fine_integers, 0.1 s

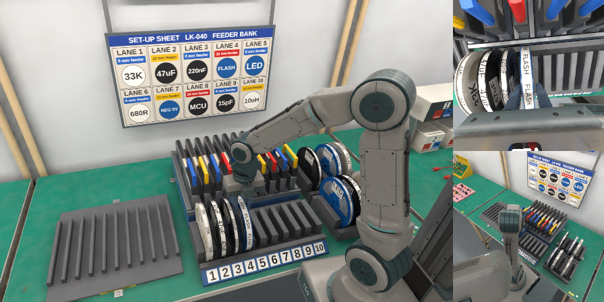R 314 -288 137, 0 -1 -100, -99 -11 0, 31. Base. Camera 507 362 827, -17 -80 -58, -98 19 3
31449,-28785,13748,23338,-20960,148,3072,0,0,0

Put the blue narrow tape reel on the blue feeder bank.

31453,-28794,15538,23339,-20959,147,3072,4,0,0
